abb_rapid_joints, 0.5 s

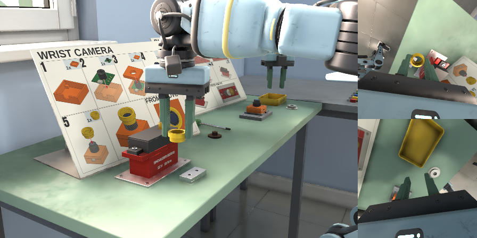R joints 127 34 -92 102 92 -88 103, 521 -133 86, 0 1 -100, -57 -82 -1, 37. L joints 122 119 -80 112 94 -96 -67, 252 622 126, -1 1 -100, 87 49 0, 34. Torso joints 273. Base. Camera -239 1078 330, 70 -66 -26, -68 -73 0
T_ROB_R: MoveAbsJ [127.3,33.5,-91.8,102.0,91.6,-88.1,103.3], vmax, fine, tool0;
T_ROB_R: g_MoveTo 37.1;
T_ROB_L: MoveAbsJ [121.6,118.6,-80.2,112.2,93.5,-95.8,-66.5], vmax, fine, tool0;
T_ROB_L: g_MoveTo 33.9;
Set_torso [273.4];
Set_base [0.0,0.0,0.0];

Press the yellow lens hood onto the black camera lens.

T_ROB_R: MoveAbsJ [126.7,39.8,-91.9,101.8,91.2,-88.3,96.8], vmax, fine, tool0;
T_ROB_L: MoveAbsJ [123.1,109.7,-80.8,128.4,94.9,-95.5,-41.5], vmax, fine, tool0;
T_ROB_L: g_MoveTo 25.5;
Set_torso [275.5];
